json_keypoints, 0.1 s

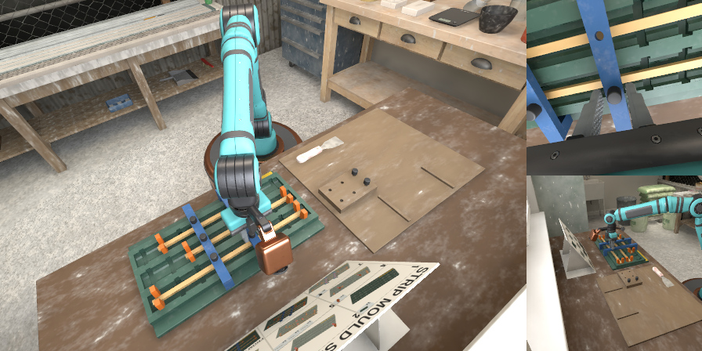R 538 -612 75, 0 0 -100, 35 93 0, 30. Base. Camera 822 -851 695, -45 50 -74, 80 59 -9
{"arm": {"points": [538.0, -612.0, 195.0, 528.6, -635.0, 75.0, 546.4, -588.1, 75.1]}, "base": [0.0, 0.0, 0.000]}

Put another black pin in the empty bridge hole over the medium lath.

{"arm": {"points": [541.1, -605.2, 216.3, 531.8, -628.2, 96.2, 549.5, -581.4, 96.3]}, "base": [0.1, 0.0, 0.000]}
